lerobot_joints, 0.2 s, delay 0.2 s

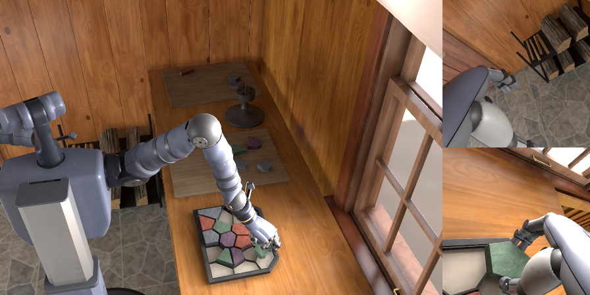R joints 28 142 -119 123 27 -28 159, -92 -632 887, 1 0 -100, -55 -84 0, 45, tips 15 15 124, 23 76 125, 6 74 125, -10 42 56, -22 42 51. L joints 94 33 -99 136 53 -97 112, 411 83 946, 0 0 -100, -99 -15 0, 85, tips 15 3 125, 24 -97 125, 6 -97 126, -10 -40 66, -21 -39 59. Torso joints 664. Base. Camera -1027 -313 2143, 75 -14 -64, -18 -98 0
{"right_j1.pos": 28.0, "right_j2.pos": 141.7, "right_j3.pos": -119.4, "right_j4.pos": 122.6, "right_j5.pos": 26.8, "right_j6.pos": -28.0, "right_j7.pos": 159.4, "right_grip.pos": 47, "right_thumb_x.pos": 14.6, "right_thumb_y.pos": 15.2, "right_thumb_z.pos": 124.3, "right_index_x.pos": 23.4, "right_index_y.pos": 76.0, "right_index_z.pos": 125.3, "right_middle_x.pos": 6.4, "right_middle_y.pos": 74.4, "right_middle_z.pos": 125.3, "right_ring_x.pos": -10.1, "right_ring_y.pos": 42.4, "right_ring_z.pos": 56.1, "right_little_x.pos": -22.0, "right_little_y.pos": 41.6, "right_little_z.pos": 51.1, "left_j1.pos": 94.2, "left_j2.pos": 32.6, "left_j3.pos": -99.4, "left_j4.pos": 136.1, "left_j5.pos": 53.2, "left_j6.pos": -96.9, "left_j7.pos": 112.0, "left_grip.pos": 89, "left_thumb_x.pos": 15.4, "left_thumb_y.pos": 3.3, "left_thumb_z.pos": 124.6, "left_index_x.pos": 24.1, "left_index_y.pos": -96.7, "left_index_z.pos": 125.4, "left_middle_x.pos": 6.5, "left_middle_y.pos": -96.8, "left_middle_z.pos": 125.5, "left_ring_x.pos": -9.9, "left_ring_y.pos": -40.1, "left_ring_z.pos": 66.0, "left_little_x.pos": -21.3, "left_little_y.pos": -38.6, "left_little_z.pos": 59.4, "t1.pos": 664.3, "forward.pos": 0.0, "left.pos": 0.0, "turn_left.pos": 0.0}

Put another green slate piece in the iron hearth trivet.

{"right_j1.pos": 28.4, "right_j2.pos": 140.9, "right_j3.pos": -121.6, "right_j4.pos": 120.4, "right_j5.pos": 28.5, "right_j6.pos": -26.9, "right_j7.pos": 159.6, "right_grip.pos": 31, "right_thumb_x.pos": 16.2, "right_thumb_y.pos": 28.7, "right_thumb_z.pos": 122.4, "right_index_x.pos": 22.7, "right_index_y.pos": 68.4, "right_index_z.pos": 124.2, "right_middle_x.pos": 6.2, "right_middle_y.pos": 67.6, "right_middle_z.pos": 123.5, "right_ring_x.pos": -10.6, "right_ring_y.pos": 41.9, "right_ring_z.pos": 56.7, "right_little_x.pos": -21.2, "right_little_y.pos": 40.7, "right_little_z.pos": 51.8, "left_j1.pos": 94.2, "left_j2.pos": 32.6, "left_j3.pos": -99.5, "left_j4.pos": 136.1, "left_j5.pos": 53.1, "left_j6.pos": -96.8, "left_j7.pos": 112.0, "left_grip.pos": 89, "left_thumb_x.pos": 15.5, "left_thumb_y.pos": 3.2, "left_thumb_z.pos": 124.6, "left_index_x.pos": 24.0, "left_index_y.pos": -96.9, "left_index_z.pos": 125.4, "left_middle_x.pos": 6.4, "left_middle_y.pos": -97.0, "left_middle_z.pos": 125.5, "left_ring_x.pos": -9.9, "left_ring_y.pos": -40.0, "left_ring_z.pos": 65.5, "left_little_x.pos": -20.6, "left_little_y.pos": -38.8, "left_little_z.pos": 58.9, "t1.pos": 664.4, "forward.pos": 0.1, "left.pos": 0.0, "turn_left.pos": 0.0}
